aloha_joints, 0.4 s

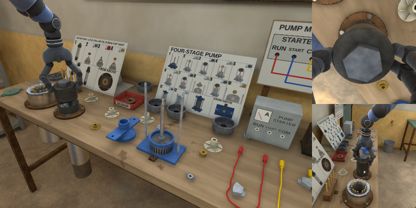R joints 143 -7 -135 101 -30 43 -142, 679 177 132, 1 0 -100, 96 -29 1, 87, tips 0 -58 177, 15 52 178, -15 52 178. Torso joints 479. Camera 407 -684 486, 62 63 -48, 72 -69 2
[2.499, -0.125, -2.349, 1.768, -0.520, 0.743, -2.485, 0.57, 0.000, -0.058, 0.177, 0.015, 0.052, 0.178, -0.015, 0.052, 0.178, 0.479]

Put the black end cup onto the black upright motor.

[2.466, -0.105, -2.312, 1.766, -0.586, 0.722, -2.513, 0.48, 0.000, -0.028, 0.173, 0.015, 0.025, 0.174, -0.015, 0.027, 0.174, 0.480]
